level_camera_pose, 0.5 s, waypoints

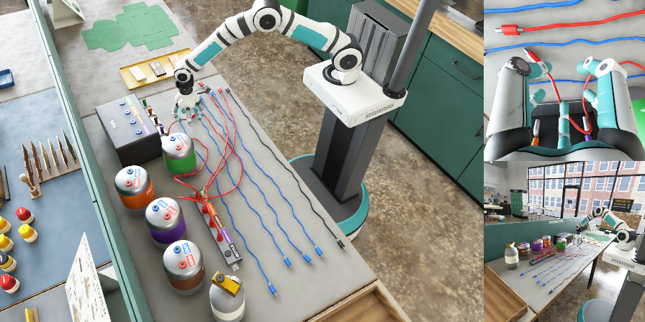R -241 1199 1239, 0 100 0, -50 0 -87, 74, tips 0 -45 147, 42 -14 147, 26 36 146, -27 36 147, -42 -14 147. Base. Camera 1285, 0 78 63, 100 0 0
R440800560500600500450500413074t500500500i500500500m500500500r500500500l500500500 B500500500

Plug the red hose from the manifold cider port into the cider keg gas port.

R440800560500600500444500417074
